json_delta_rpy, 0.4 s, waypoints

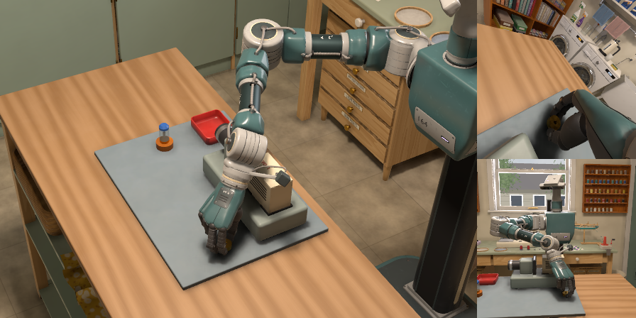R 639 -32 29, 0 0 -100, 89 45 0, 21, tips 15 27 124, 24 63 125, 6 63 125, -10 43 56, -22 42 51. Base. Camera 1271 983 1304, -41 -64 -65, -85 52 3

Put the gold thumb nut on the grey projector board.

{"arm": {"position": {"x": 0.3, "y": 0.2, "z": 3.5}, "rotation": {"roll": 0.0, "pitch": 0.1, "yaw": 0.0}, "grip": 0.26, "thumb": {"thumb_x": 0.0, "thumb_y": -2.2, "thumb_z": 0.4}, "index": {"index_x": 0.2, "index_y": 2.6, "index_z": 0.2}, "middle": {"middle_x": 0.0, "middle_y": 2.5, "middle_z": 0.3}, "ring": {"ring_x": -0.1, "ring_y": 0.3, "ring_z": -0.1}, "little": {"little_x": 0.7, "little_y": -0.8, "little_z": 0.8}}, "base": {"forward": 0.0, "left": 0.1, "turn_left": 0.0}}
